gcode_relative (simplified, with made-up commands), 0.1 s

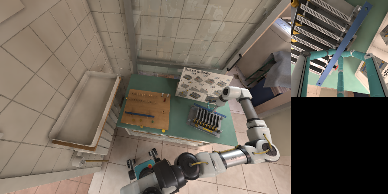R 316 -719 77, 0 0 -100, 67 -75 0, 11, tips 0 -18 199, 5 8 196, -5 8 196. Base. Camera 153 -38 995, 47 -18 -86, -36 -93 -1

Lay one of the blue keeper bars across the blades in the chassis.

G91 G1 X-1.2 Y1.8 Z-0.9 A1.0 B1.2 C1.0 S0.0
